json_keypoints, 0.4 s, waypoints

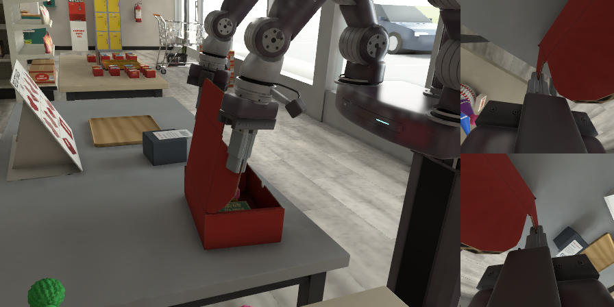R 514 -160 201, 19 0 -98, 89 -42 17, 2. L 516 172 200, 18 0 -98, -89 -41 -17, 2. Base. Camera 716 832 472, -26 -90 -34, -96 26 4
{"right": {"points": [492.0, -159.2, 319.0, 504.6, -155.0, 199.3, 524.3, -164.2, 203.0]}, "left": {"points": [494.0, 172.7, 317.9, 506.2, 167.6, 198.1, 526.1, 176.8, 201.8]}, "base": [0.0, 0.0, 0.000]}

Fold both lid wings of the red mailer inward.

{"right": {"points": [469.1, -141.4, 315.2, 484.9, -133.0, 196.1, 496.1, -149.4, 198.1]}, "left": {"points": [471.0, 154.2, 313.5, 486.4, 145.7, 194.4, 497.7, 162.0, 196.4]}, "base": [0.0, -0.2, 0.000]}
